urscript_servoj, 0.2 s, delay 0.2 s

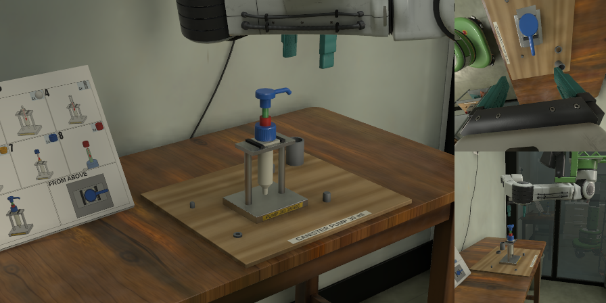R joints -48 85 78 110 -90 -103 26, 734 -46 301, 0 0 -100, 100 5 0, 94. Torso joints 413. Base. Camera -343 849 663, 78 -51 -37, -55 -83 -1
servoj([-0.8355, 1.4876, 1.3594, 1.9241, -1.5651, -1.7957, 0.4465])
rq_move(1)
set_torso([0.413])
set_base([0.000, 0.000, 0.0000])

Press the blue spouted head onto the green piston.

halt
